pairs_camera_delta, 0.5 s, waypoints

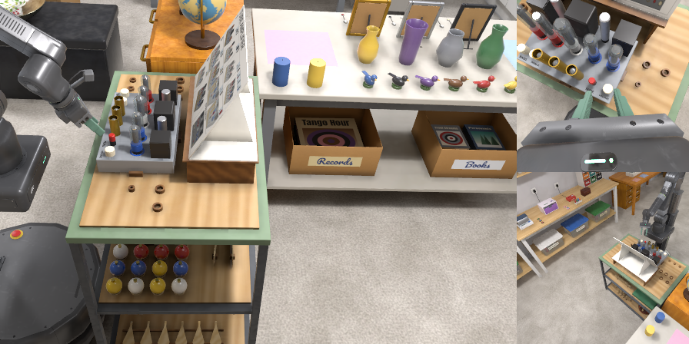R -446 -126 1412, 36 47 81, 54 60 -59, 40. Base. Camera 1068, 7 -73 -68

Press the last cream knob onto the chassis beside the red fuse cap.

position x=-21 y=-44 z=-42 rotation rx=+0.0 ry=+0.0 rz=+0.4 | base forward=+0 left=+0 turn_left=+0.0
